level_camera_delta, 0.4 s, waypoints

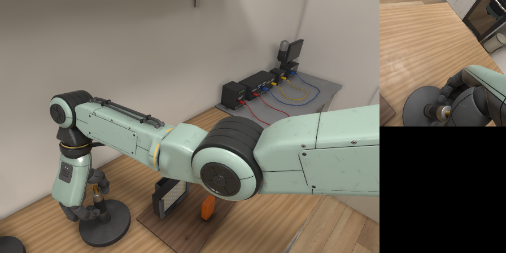R -225 528 392, 17 92 35, -40 39 -83, 37, tips 20 28 148, 31 84 150, 8 84 150, -13 49 80. Base. Camera 641, 2 59 81, 100 -3 0

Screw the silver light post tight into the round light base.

R502499499500424499501t500500500i500499500m500500500r500500500 B500500500
